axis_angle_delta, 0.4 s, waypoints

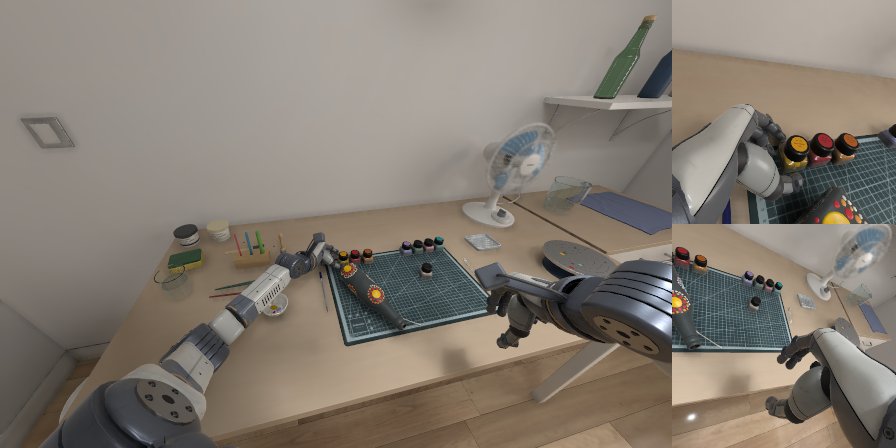R 450 -66 192, 2 2 -100, 98 18 2, 46, tips 15 16 125, 24 77 126, 6 77 126, -10 40 66, -21 39 59. L 594 340 18, 56 -55 -62, -70 -72 1, 32, tips 15 -15 124, 15 -79 125, 6 -44 74, -10 -40 66, -21 -39 60. Camera 114 48 543, 70 45 -56, 54 -84 0

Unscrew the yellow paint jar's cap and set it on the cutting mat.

right gripper: 4.7; thumb: 0.1 0.0 0.0; index: 0.0 0.0 0.0; middle: 0.0 -0.1 0.0; ring: 0.0 0.0 0.0; little: 0.0 0.0 -0.1
left gripper: 2.2; thumb: 0.0 -0.7 0.0; index: 0.0 0.7 0.0; middle: -0.1 0.0 0.0; ring: 0.0 0.0 0.0; little: 0.0 0.0 0.0
